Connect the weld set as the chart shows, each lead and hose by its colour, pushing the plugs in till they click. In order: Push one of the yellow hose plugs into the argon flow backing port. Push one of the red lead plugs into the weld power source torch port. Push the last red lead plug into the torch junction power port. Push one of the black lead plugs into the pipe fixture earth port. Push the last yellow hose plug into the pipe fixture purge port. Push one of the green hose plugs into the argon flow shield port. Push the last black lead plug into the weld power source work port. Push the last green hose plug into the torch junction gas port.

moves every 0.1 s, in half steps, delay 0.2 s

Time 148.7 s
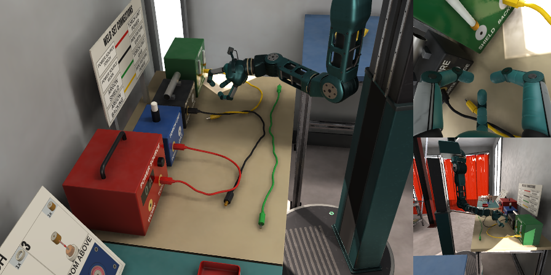C539 R500719598437574524576564504034t500475637i522513636m478513637e592680534

R503486467544450486500
R502490465541448485500
R501492466541448485500
R500494464542448487500
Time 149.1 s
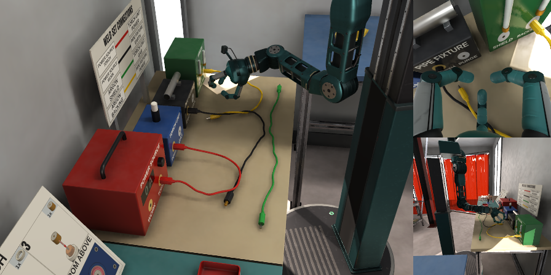C539 R501714590435572525570545555034t500475637i522513636m478513637e591680534

R500496464540448488500
R500500464540448486500
R498502465540446486500
R496506465538446487500
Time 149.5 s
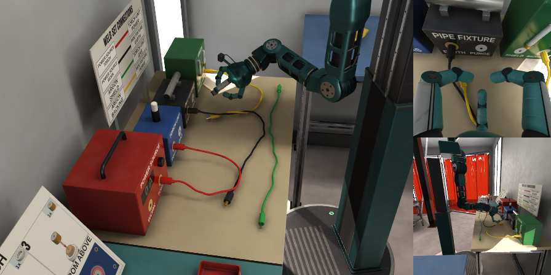C539 R501713583433571522546516587034t500475637i522513636m478513637e590680536

R496508465536446487500
R497510467536446487500
R494512472532450489500
R495514479528458488500
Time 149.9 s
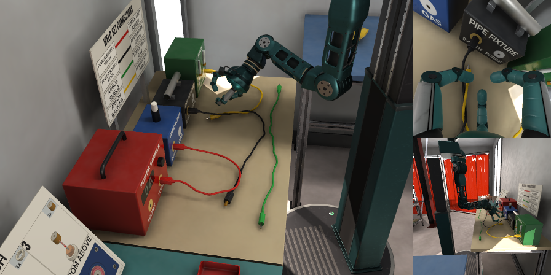C539 R501715575433572516509487599034t500475637i522513636m478513637e588680539

R495516487520468491500
R494514494514476493500
R497510499509486495500
R500504500
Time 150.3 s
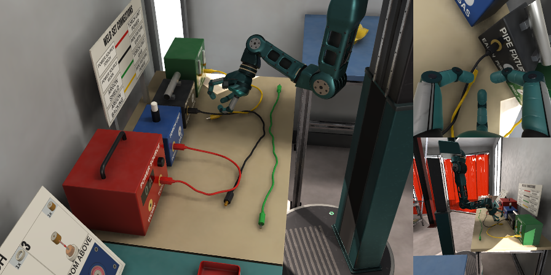C539 R499718571434575510480469593034t500475637i522513636m478513637e584680541

hold
hold
R493510509500486500500
R486522515500470500500
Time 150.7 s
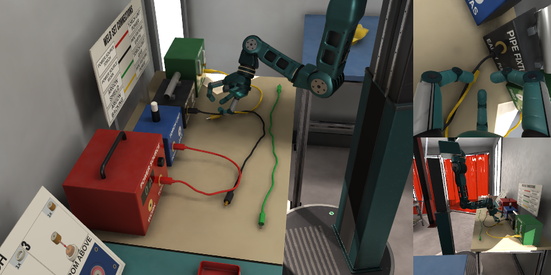C539 R499719571435576510475467591034t500475637i522513636m478513637e584680541

R484526521500462500500
R486526520500464500500
R492528513500478500500
R499530503
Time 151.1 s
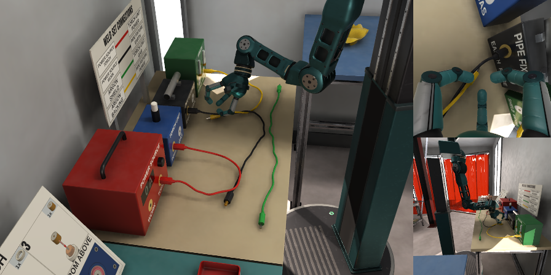C539 R496724574434575494454467583034t500475637i522513636m478513637e576678549

R501530497
R503528497
R502522499
R501514502t500502500i498499500m502499500
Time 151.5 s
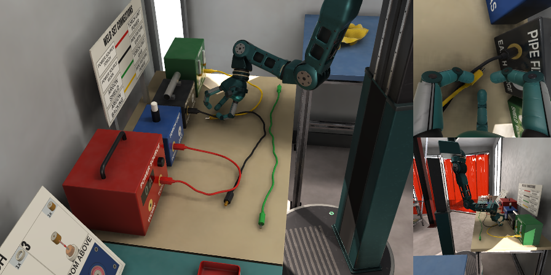C539 R496729575434575492452467581034t500475636i522513636m478513637e575678550

R500510500t500504500i496498500m504497500
Rt500503501
R501504497t500502501i496498500m504497500
R501504497t500502501i496498500m504497500
